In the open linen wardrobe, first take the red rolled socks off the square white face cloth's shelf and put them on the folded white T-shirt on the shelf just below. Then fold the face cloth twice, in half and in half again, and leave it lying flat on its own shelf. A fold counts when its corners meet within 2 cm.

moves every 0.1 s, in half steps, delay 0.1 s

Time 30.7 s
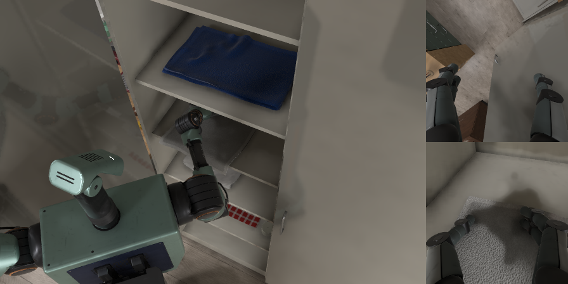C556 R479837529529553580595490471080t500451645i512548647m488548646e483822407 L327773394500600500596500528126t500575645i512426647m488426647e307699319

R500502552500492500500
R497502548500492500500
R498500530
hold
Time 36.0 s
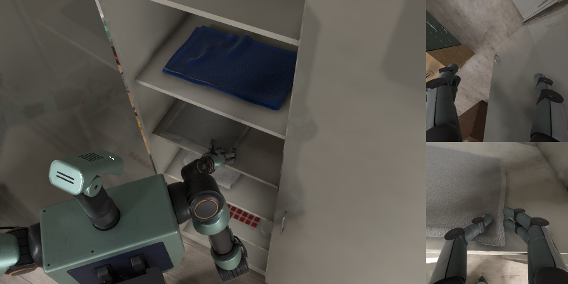C556 R496837467546556569588479458018t500483645i512517647m488519647e495825355 L327773394500600500596500528126t500575645i512426647m488426647e307699319

R496500503491492491500t500504500i500495500m500495500
R498502504492492489500t500504501i500494500m500494500
R499502502495494493500t500505500i500494500m500494500
R500502500497496496500i500494500m500494500
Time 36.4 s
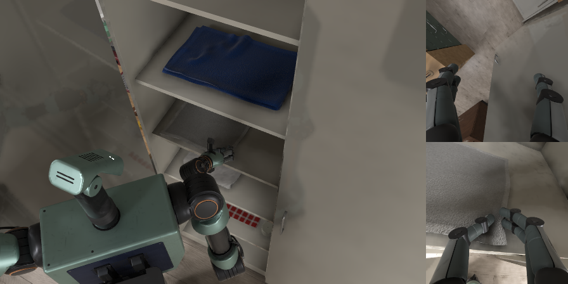C556 R494837468547556569588470464006t500489645i512510647m488514647e493826356 L327773394500600500596500528126t500575645i512426647m488426647e307699319

Rt500505500i500494499m500493499
Rt500505500i500494500m500492499
Rt500506500i500494500m500492499
Rt500504498i500498499m500494498
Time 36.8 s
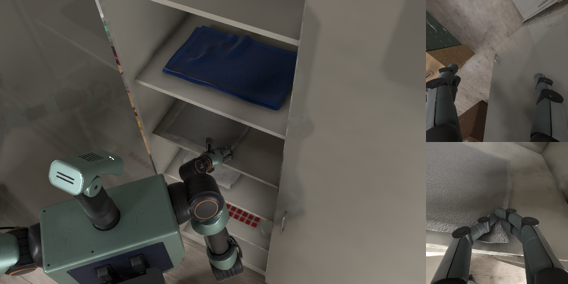C556 R494837468546556569589469465000t500492647i512504647m488513648e492826356 L327773394500600500596500528126t500575645i512426647m488426647e307699319

R504500502496498498500t500511494i500493496m500488495
R504486518490484488500t500517492i500488494m500483493
R505472534485470481500t500518491i500487494m500482493
R499466545484464478500t500512494i500491496m500487495
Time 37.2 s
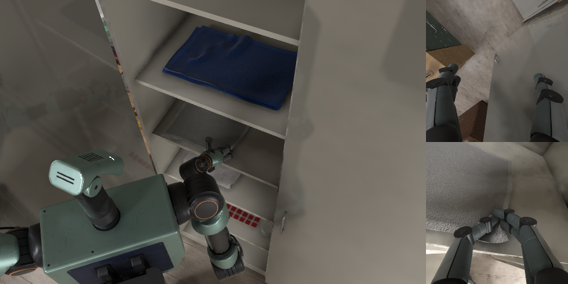C556 R494834472543556570589460478000t500496645i512501646m488510648e499826361 L327773394500600500596500528126t500575645i512426647m488426647e307699319

R489468546485466481500t500508497i500495498m500491497
R475472548486468484500
R462476546490470485500
R457480547492470485500
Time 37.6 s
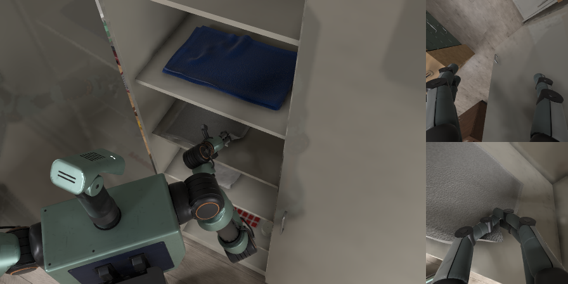C556 R490829482534559573585448502000t500495646i512501647m488510648e501826374 L328773394500600500596500528126t500575645i512426647m488426647e307699319

R454484548494468486500m500491496
R456490549494466486500
R457494547496464487500
R455494547498466487500
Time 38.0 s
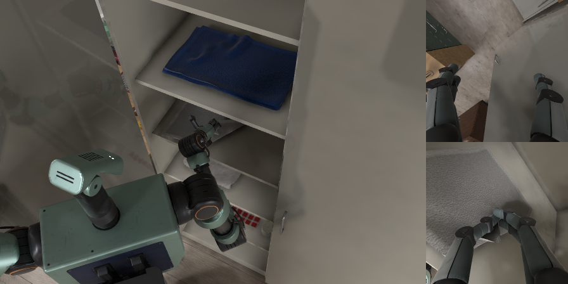C556 R480826493522559577576439524000t500495646i512502647m488509648e494827383 L327773394500600500596500528126t500575645i512426647m488426647e307699319

R453494543499468488500
R448492538499468488500
R444492534499470488500
R442492533499472488500
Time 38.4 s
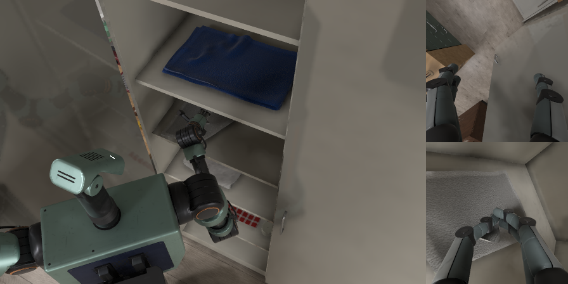C556 R469825502509559580562433542000t500495646i512502647m488509648e486828390 L327773394500600500596500528126t500575645i512426647m488426647e307699319

R443492531501472489500
R448492522501468489500
R453494512501464489500
R464498495502460488500
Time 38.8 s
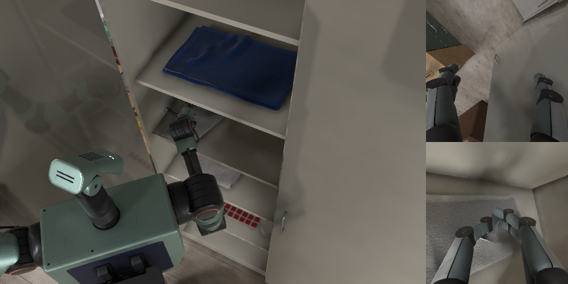C556 R455824509495559581544428554000t500495646i512502647m488509648e480827394 L327773394500600500596500528126t500575645i512426647m488426647e307699319

R472500485504456488500
R474502477505454487500
R476502476504456488500
R485500485502470492500
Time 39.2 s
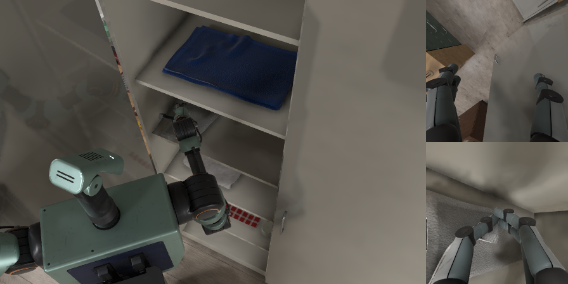C556 R448824505475558578518424562000t500495646i512501647m488509647e487827393 L327773394500600500596500528126t500575645i512426647m488426647e307699319

R496500495501490498500
hold
R501498498
hold
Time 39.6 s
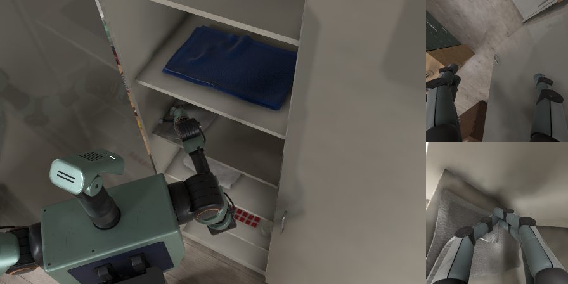C556 R446825505470558576511423563000t500495646i512501647m488509647e488827393 L327773394500600500596500528126t500575645i512426647m488426647e307699319

hold
hold
hold
R503498499
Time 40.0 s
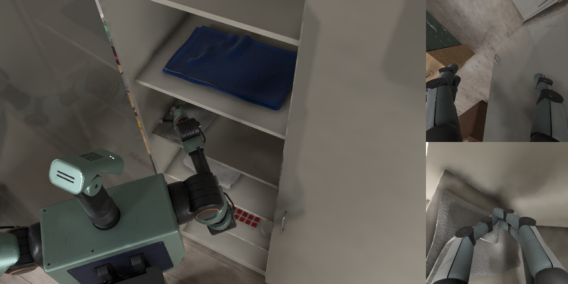C556 R446824504470558576511423563000t500495646i512501647m488509647e489827394 L327773394500600500596500528126t500575645i512426647m488426647e307699319

hold
hold
hold
R492506489502492496500
R482516479505486491500
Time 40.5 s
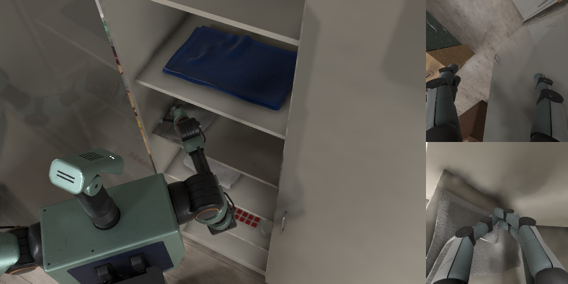C556 R446825504470558576510423563000t500495646i512501647m488509647e488827393 L327773394500600500596500528126t500575645i512426647m488426647e307699319

R476518476506484489500
R476518476506482492500
R478518477505482491500
R479518480505484491500
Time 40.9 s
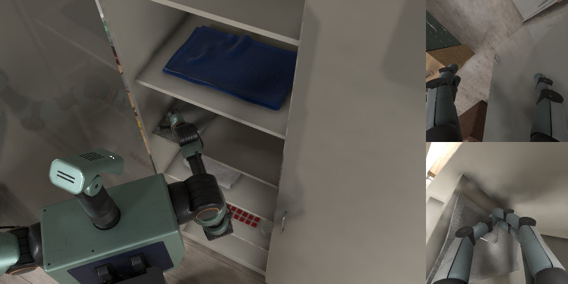C556 R440830499464557573495420560000t500495646i512501647m488509647e485828387 L327773394500600500596500528126t500575645i512426647m488426647e307699319

R489510487503490495500
R497504494
hold
hold
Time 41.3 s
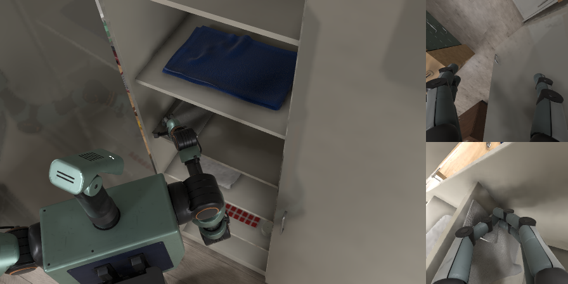C556 R438831498462558572490420559000t500495646i512501647m488509647e483828386 L327773394500600500596500528126t500575645i512426647m488426647e307699319

hold
R508498502502502501500
R512498507502504501500
R513500509500504500500
R511500508500504500500
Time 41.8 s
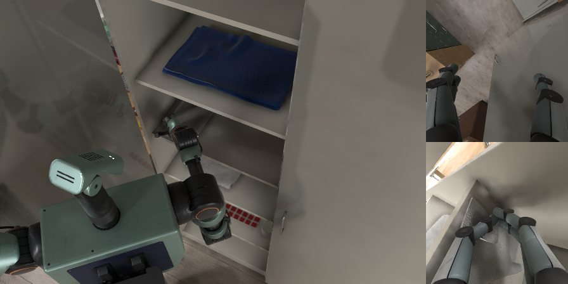C556 R440831499463557573492419559000t500495646i512501647m488509647e485828387 L327773394500600500596500528126t500575645i512426647m488426647e307699319

R509500505
hold
hold
hold
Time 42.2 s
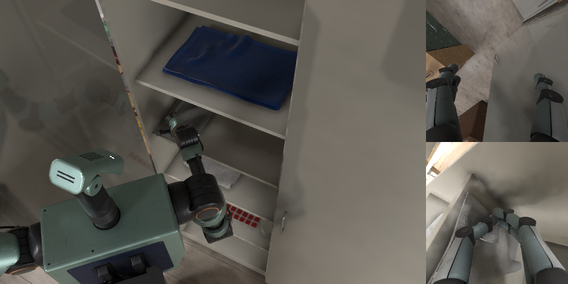C556 R441831500464557574492419559000t500495646i512501647m488509647e485828387 L327773394500600500596500528126t500575645i512426647m488426647e307699319

hold
hold
R501500498
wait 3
Rt500505497i500497498m500494497
Rt500492499i500511500m500506499
Rt500483500i500523501m500519500
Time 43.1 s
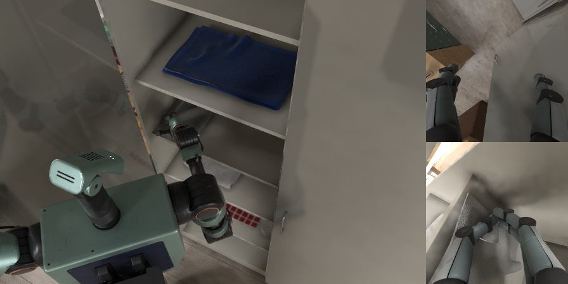C556 R441832500464557574492419559000t500492645i512505646m488511647e485828387 L327773394500600500596500528126t500575645i512426647m488426647e307699319

Rt500478500i500527500m500520499
Rt500477500i500523500m500519500
Rt500485500m500510500
Rt500491500m500505500
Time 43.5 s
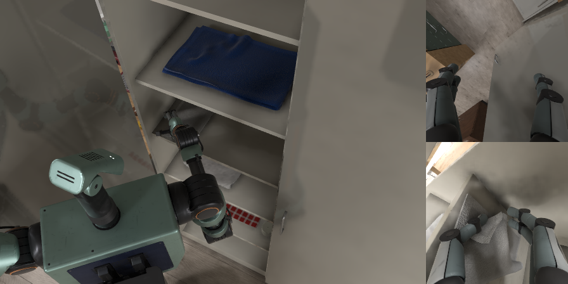C556 R441831500464557574492419559043t500470645i512530647m488530647e485828387 L327773394500600500596500528126t500575645i512426647m488426647e307699319

Rt500495500
Rt500495500
hold
Rt500495500
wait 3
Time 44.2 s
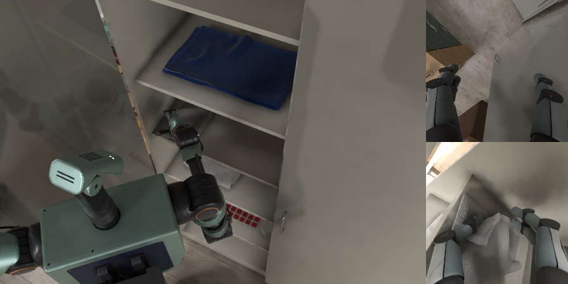C556 R441831500464557574492419559048t500467645i512532647m488532647e485828387 L327773394500600500596500528126t500575645i512426647m488426647e307699319

Rt500495501
hold
R493496492
R475486478499500502500
R468474470497502505500t500496501
R476458472493508512500t500498501
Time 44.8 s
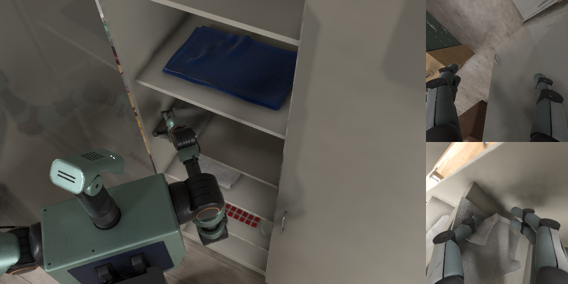C556 R436829497463557573494420559052t500463646i512532647m488532647e478829384 L327773394500600500596500528126t500575645i512426647m488426647e307699319

R491446475492518520500t500503500
R506442480491524527500
R518448487488530532500t500504499
R526462493488534532500
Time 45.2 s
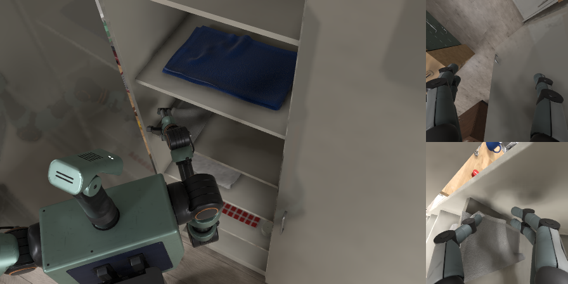C556 R436817492465556575519426564049t500466646i512532647m488532647e474828385 L327773394500600500596500528126t500575645i512426647m488426647e307699319

R530476498490536533500
R530486500490538533500
R530488500490540533500
R530488500490538531500
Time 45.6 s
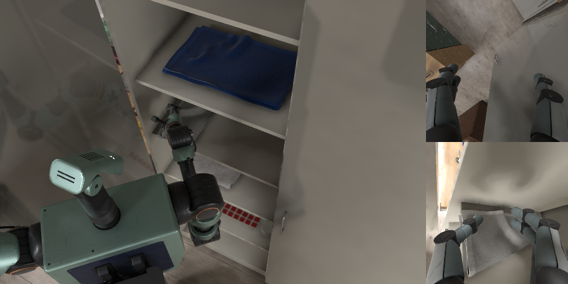C556 R443814493474555579554441559048t500467645i512532647m488532647e475828385 L327773394500600500596500528126t500575645i512426647m488426647e307699319

R529488501492538532500
R529488501492538532500
R525490500491530525500
R514494498496514512500
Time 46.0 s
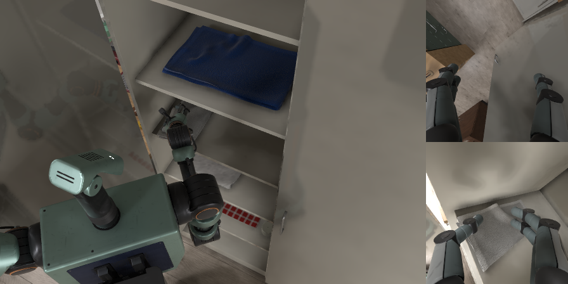C556 R448811493483556581579459545048t500467645i512532647m488532647e475828386 L327773394500600500596500528126t500575645i512426647m488426647e307699319

hold
R501500498500500500500
hold
R510504519500506504500
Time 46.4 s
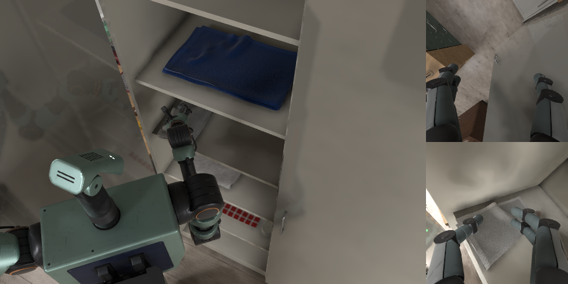C556 R449811493483556581581460544048t500467645i512532647m488532647e475828386 L327773394500600500596500528126t500575645i512426647m488426647e307699319

R527516552502518514500
R539524577500528521500
R541526585501530523500
R539524581500526521500
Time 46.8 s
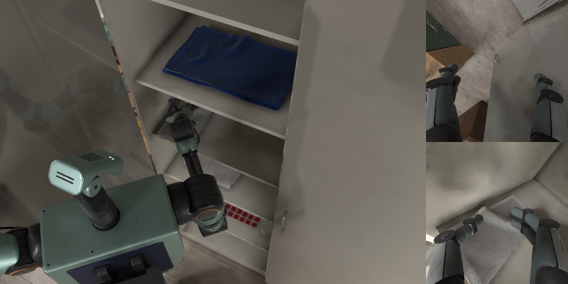C556 R455816508491554584592472528048t500467645i512532647m488532647e483826396 L327773394500600500596500528126t500575645i512426647m488426647e307699319

R538522574501524516500
R539518572501524516500
R536518569502520514500
R536518569502518513500
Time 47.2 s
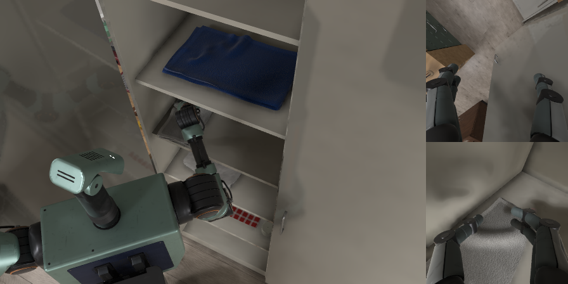C556 R464822527499553585598484510048t500467645i512532647m488532647e487822407 L327773394500600500596500528126t500575645i512426647m488426647e307699319

R535518566501518512500
R529512552500516509500
R515504524500508504500
hold
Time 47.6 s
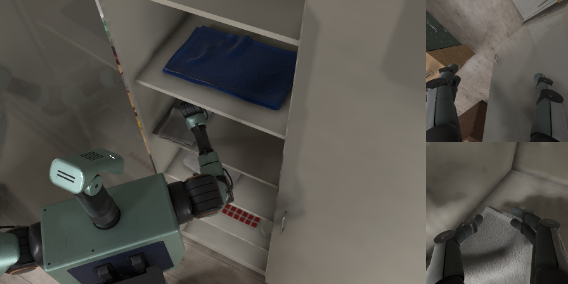C556 R469824537504553585599490502048t500467645i512532647m488532647e487819414 L327773395500600500596500528126t500575645i512426647m488426647e307699319

hold
hold
hold
R499522502
